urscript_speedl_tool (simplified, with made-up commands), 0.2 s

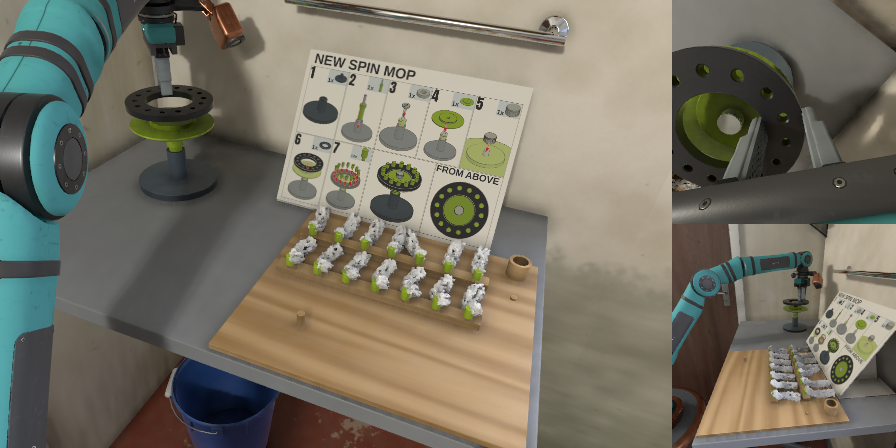R -312 359 984, 0 100 0, -41 0 91, 36. Camera 545, 4 56 83, 100 -7 0

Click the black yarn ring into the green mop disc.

speedl(in_tool([0.000, 0.006, 0.048, 0.20, 0.02, 0.00]), a=5)
rq_move(255)
